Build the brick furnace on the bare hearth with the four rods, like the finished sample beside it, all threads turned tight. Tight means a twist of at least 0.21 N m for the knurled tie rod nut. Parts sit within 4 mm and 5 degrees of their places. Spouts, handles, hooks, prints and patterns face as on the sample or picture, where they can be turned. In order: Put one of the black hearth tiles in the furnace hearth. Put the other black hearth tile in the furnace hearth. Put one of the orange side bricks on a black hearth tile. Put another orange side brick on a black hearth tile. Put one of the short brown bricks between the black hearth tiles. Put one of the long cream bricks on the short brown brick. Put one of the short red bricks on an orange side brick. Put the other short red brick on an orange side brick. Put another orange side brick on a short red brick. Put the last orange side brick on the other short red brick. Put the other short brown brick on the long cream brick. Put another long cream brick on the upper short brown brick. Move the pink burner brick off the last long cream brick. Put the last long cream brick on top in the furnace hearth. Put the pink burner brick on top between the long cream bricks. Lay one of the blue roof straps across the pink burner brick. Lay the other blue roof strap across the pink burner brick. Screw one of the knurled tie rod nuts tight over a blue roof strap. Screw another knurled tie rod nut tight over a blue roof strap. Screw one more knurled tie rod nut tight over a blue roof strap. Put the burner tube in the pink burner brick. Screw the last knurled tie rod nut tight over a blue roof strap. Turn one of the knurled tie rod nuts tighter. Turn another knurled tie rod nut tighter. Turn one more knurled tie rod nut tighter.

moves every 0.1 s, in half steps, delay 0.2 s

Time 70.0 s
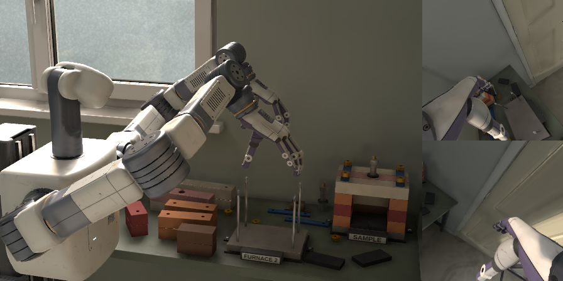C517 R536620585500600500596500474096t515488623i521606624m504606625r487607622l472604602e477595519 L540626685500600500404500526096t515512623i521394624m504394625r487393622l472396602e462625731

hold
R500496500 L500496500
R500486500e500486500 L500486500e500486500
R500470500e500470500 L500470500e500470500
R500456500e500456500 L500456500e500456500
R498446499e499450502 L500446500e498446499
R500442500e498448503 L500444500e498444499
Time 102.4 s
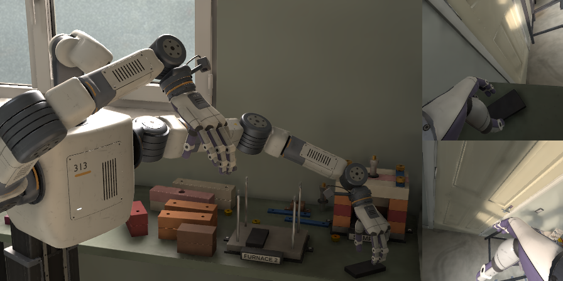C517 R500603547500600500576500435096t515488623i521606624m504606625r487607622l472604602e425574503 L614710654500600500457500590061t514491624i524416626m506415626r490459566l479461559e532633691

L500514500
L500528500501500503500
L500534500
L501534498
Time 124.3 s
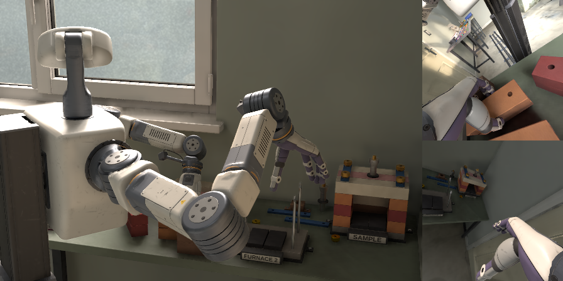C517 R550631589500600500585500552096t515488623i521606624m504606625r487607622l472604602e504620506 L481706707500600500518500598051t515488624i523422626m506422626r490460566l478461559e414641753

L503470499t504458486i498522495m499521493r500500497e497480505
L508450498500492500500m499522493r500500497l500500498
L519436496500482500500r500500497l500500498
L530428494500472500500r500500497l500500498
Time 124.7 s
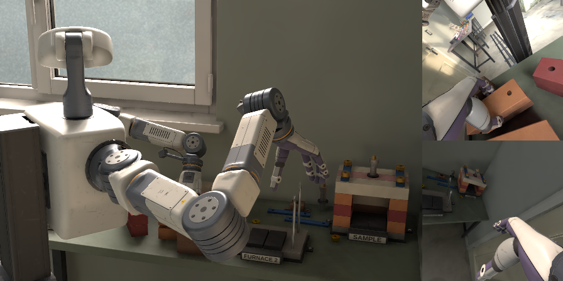C517 R550631589500600500585500552096t515488623i521606624m504606625r487607622l472604602e504620506 L481703707500600501517499599048t515484624i523422625m506422625r490460562l479460556e414640753

L538426489500464500500
L541430489498462499500t503459486r500499497l500499498
L541434489500462500500e506472502
L543436490500460500500e509468501
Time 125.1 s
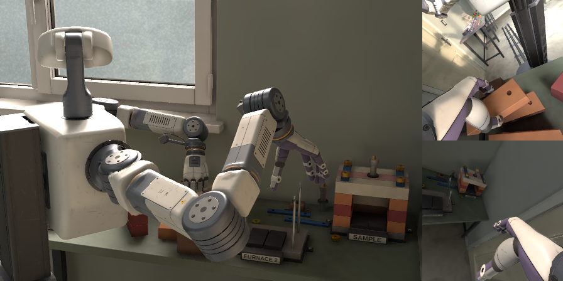C517 R550631589500600500585500552096t515488623i521606624m504606625r487607622l472604602e504620506 L486691706500600501500499600047t516484624i523422625m506422625r490460559l479460554e414635754

L543438490500460500500r499499499l500499498e509464501
L542442491500462500500
L542442491501462498500
L542442491501460498500r500499499
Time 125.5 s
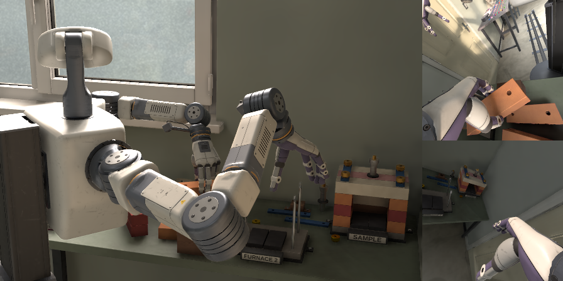C517 R550631589500600500585500552096t515488623i521606624m504606625r487607622l472604602e504620506 L496677704499600500470499595047t516484624i523422625m506422625r490459557l478459552e415629754

L540444490498460499500
L543442490498462499500
L543442490500462500500
L543444490500460500500
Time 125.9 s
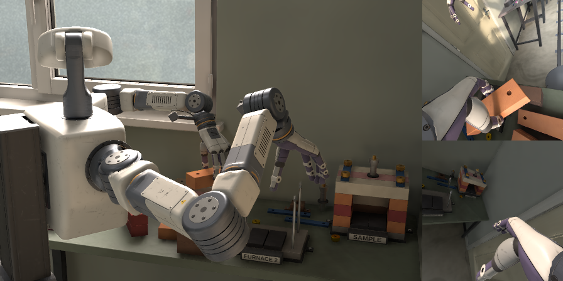C517 R550631589500600500585500552096t515488623i521606624m504606625r487607622l472604602e504620506 L504666702499600500446500584047t516484624i523422625m506422625r490458556l478459551e418623754

L540446490500460500500e521456490
L540458490501462498500e522456488
L542470491501462498500
L543494490500460500500
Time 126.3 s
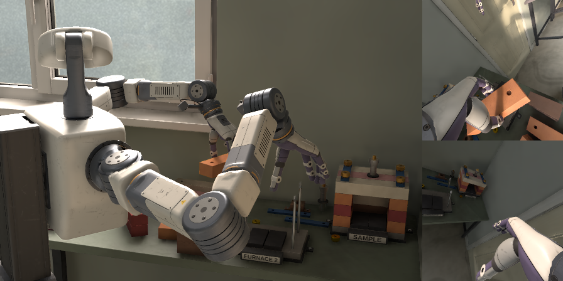C517 R550631589500600500585500552096t515488623i521606624m504606625r487607622l472604602e504620506 L511657700499600500427500569047t516484624i523422625m506422625r490458556l478459551e422616752

L542514491500460500500
L540528490500462500500
L537536491500464500500
L532538492501472498500
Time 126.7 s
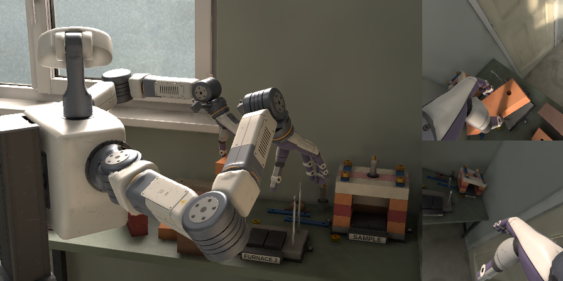C517 R550631589500600500585500552096t515488623i521606624m504606625r487607622l472604602e504620506 L521656698499600500410499544047t516484624i523422625m506422625r490458556l478459551e427611750

L518538495501482498500
L507528497500492500500
hold
L500502500
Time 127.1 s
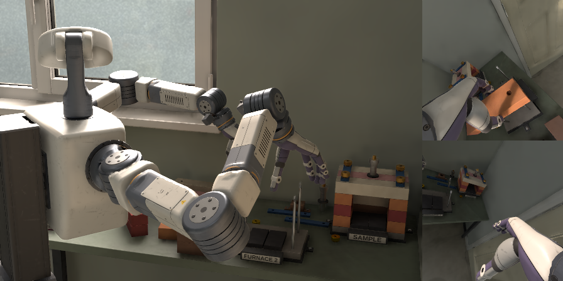C517 R550631589500600500585500552096t515488623i521606624m504606625r487607622l472604602e504620506 L526663697499600500404499528047t516484624i523422625m506422625r490458556l478459551e433612748

hold
hold
L498504499503502499500
L498508499e500498500
L498514499503502499500t502459486r500499500e504498498
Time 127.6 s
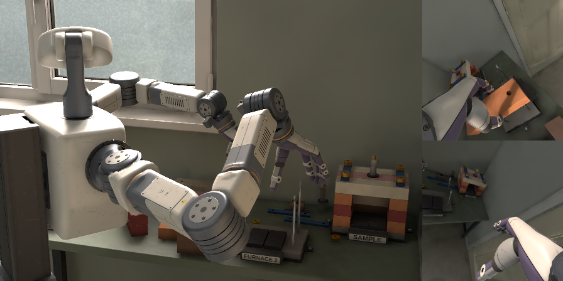C517 R550631589500600500585500552096t515488623i521606624m504606625r487607622l472604602e504620506 L526664697499600500404499527047t516484624i523422625m506422625r490458556l478459551e433612748

L500514500e504500498
L500522500
L500532500
L498552499
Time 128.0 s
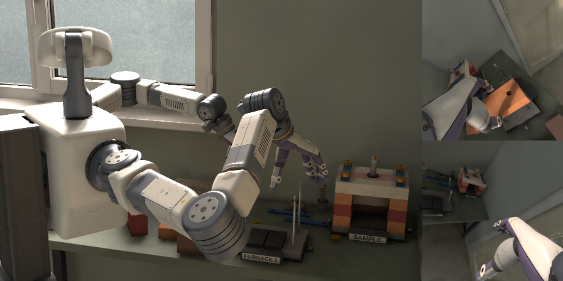C517 R550631589500600500585500552096t515488623i521606624m504606625r487607622l472604602e504620506 L526667697499600501404499529047t515484624i523422625m506422625r490457556l478459551e433612747

L498566499
L497580501
L500580500e509534497
L500580500
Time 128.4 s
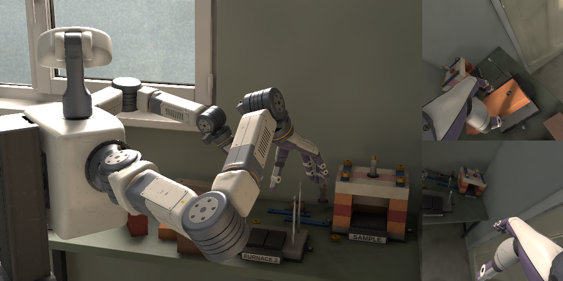C517 R550631589500600500585500552096t515488623i521606624m504606625r487607622l472604602e504620506 L526676697499600502404499528048t515484624i523422625m506422625r490457556l478459551e434617748

L500576500
L498578499
L500576500
L500564500
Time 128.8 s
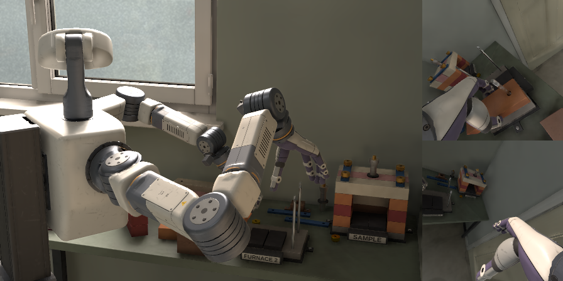C517 R550631589500600500585500552096t515488623i521606624m504606625r487607622l472604602e504621507 L526695697499600501404499529048t514484624i523422625m506422625r490457556l478459551e435625747

L500546500
L498530499e506512494
L498520499
L500508500
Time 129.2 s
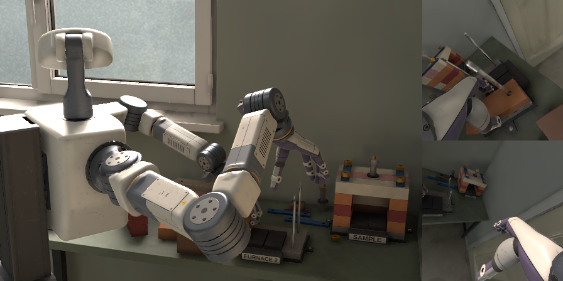C517 R550631589500600500585500552096t515488623i521606624m504606625r487607622l472604602e504621507 L526706697499600501404499529048t514484624i523422625m506422625r490457556l478459551e437633746

hold
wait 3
Lt501478496i500511499m500511498
Lt501500500i500501500m500501500
Lt500502500i500498500m500498500
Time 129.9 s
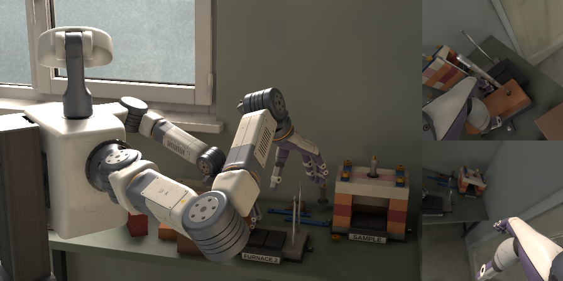C517 R550631589500600500585500552096t515488623i521606624m504606625r487607622l472604602e504620506 L526709697499600501404499529048t514484624i523422625m506422625r490457556l478459551e437634746

Lt500504500i499496500m500496500
Lt500510499i500490500m500491499r500501502l500501501
Lt500508500i500492500r500502504l501503503
Lt500503500i501498500m500498500r500501503l501502505
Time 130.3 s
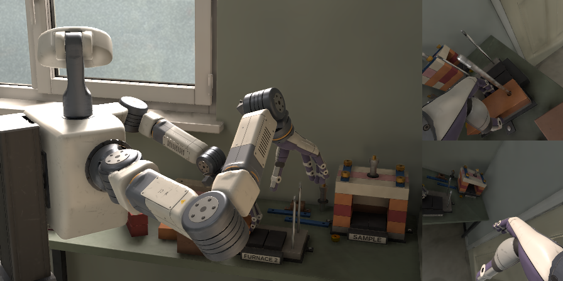C517 R550631589500600500585500552096t515488623i521606624m504606625r487607622l472604602e504620506 L526709697500600501404499529055t515489624i523418625m506418626r490457556l478459551e437633746

Lt500498500r500501506
Ll500500502
Lr500501505l500499503
Lr500500502
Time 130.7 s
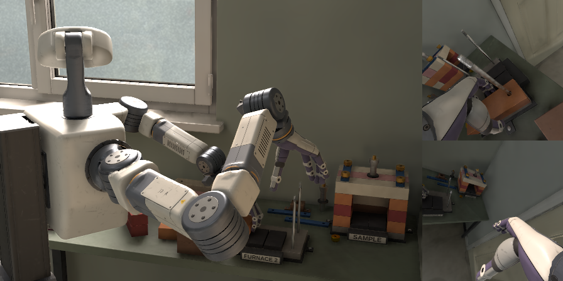C517 R550631589500600500585500552096t515488623i521606624m504606625r487607622l472604602e504620506 L526709697499600501404499529064t515493624i524414626m506414626r490459562l479461556e437633746

L500498500r500500502l500500503
L500486500
L500466500
L500438500
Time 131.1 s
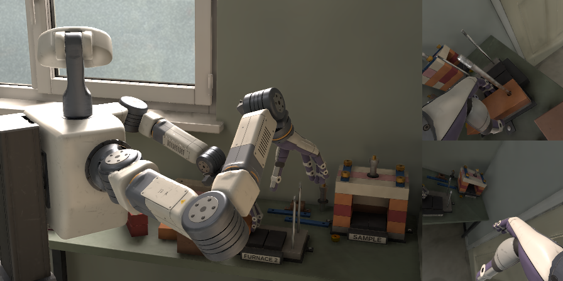C517 R550631589500600500585500552096t515488623i521606624m504606625r487607622l472604602e504620506 L526708697499600501404499529063t515492624i524414626m506415626r490459566l478461559e437633746

L500412500
L499392502500498500500e489440510
L495386504499494502500e486434507
Re502502501 L486398510499484502500
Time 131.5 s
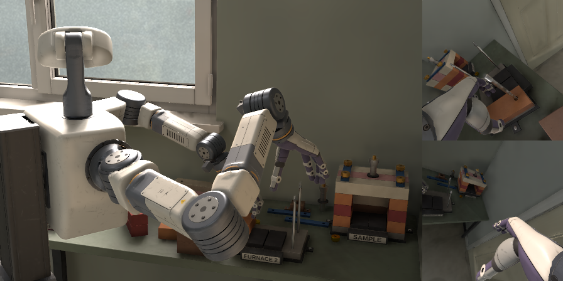C517 R550631589500600500585500552096t515488623i521606624m504606625r487607622l472604602e504620506 L526695697500600501404499528063t515492624i524414626m506415626r490459566l478461559e436628747

L476422518500472500500
L469442525500464500500
L466460526500462500500
L468472527500460500500
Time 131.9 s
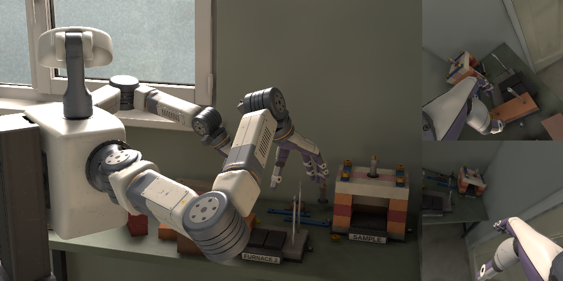C517 R550631589500600500585500552096t515488623i521606624m504606625r487607622l472604602e504620506 L523676699500600501401499515063t515492624i524414626m506415626r490459566l478461559e431616749

L468486527500460500500
L466502526500460500500
L465514527500460500500
L465524527500460500500
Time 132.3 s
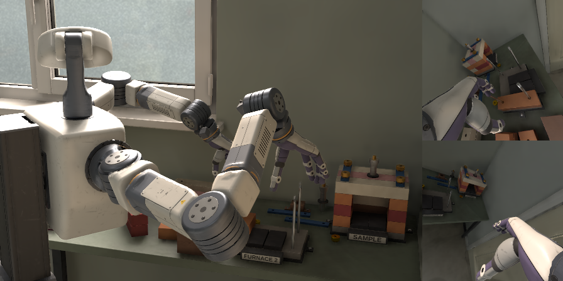C517 R550631589500600500585500552096t515488623i521606624m504606625r487607622l472604602e504620506 L517671704499600501400500491063t515492624i524414626m506415626r490459566l478461559e426613751

L467528529499460502500
L468530527499460502500
L466528526500460500500e494506501
L466528526500460500500
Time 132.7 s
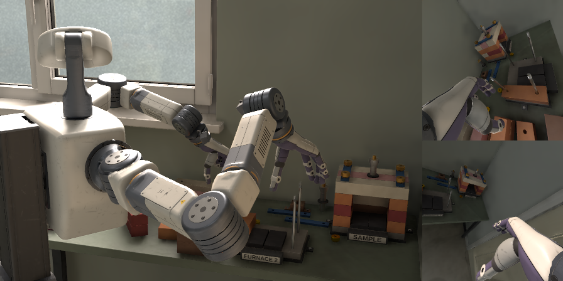C517 R550631589500600500585500552096t515488623i521606624m504606625r487607622l472604602e504620506 L510675710500600500407500464063t515492624i524414626m506415626r490459566l478461559e422615752

L466528526500460500500
L466530526500460500500
L466528526502462501500
L466528526502462501500
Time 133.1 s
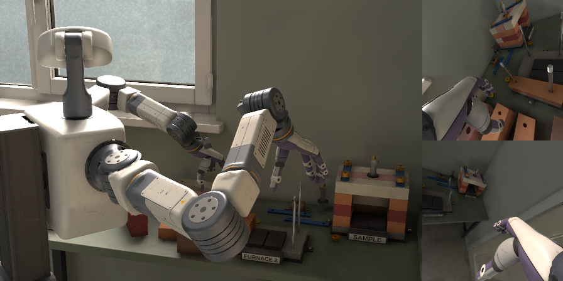C517 R550631589500600500585500552096t515488623i521606624m504606625r487607622l472604602e504620506 L502682716500600499423499437063t515492624i524414626m506415626r490459566l478461559e420617753

L466528526500460500500
L466530526500460500500
L466528526500460500500e496510502
L468528527500462500500
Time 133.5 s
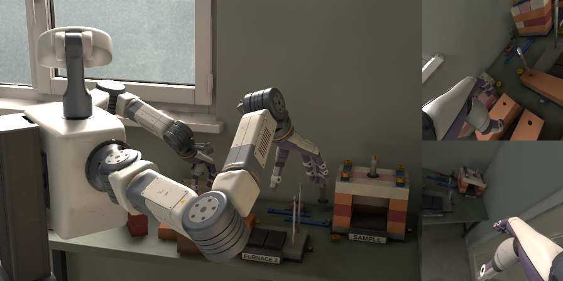C517 R550631589500600500585500552096t515488623i521606624m504606625r487607622l472604602e504620506 L496687721500600499443500418063t515492624i524414626m506415626r490459566l478461559e419621754

L468526527500462500500
L474530521500470500500
L485530512500482500500
L492526504501492503500
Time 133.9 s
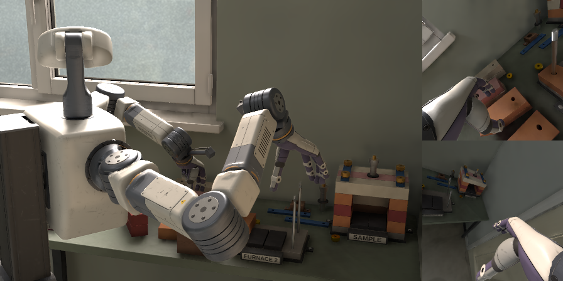C517 R550631589500600500585500552096t515488623i521606624m504606625r487607622l472604602e504620506 L489693726501600499466500406063t515492624i524414626m506415626r490459566l478461559e418624754

hold
L500504500500500500500
hold
hold
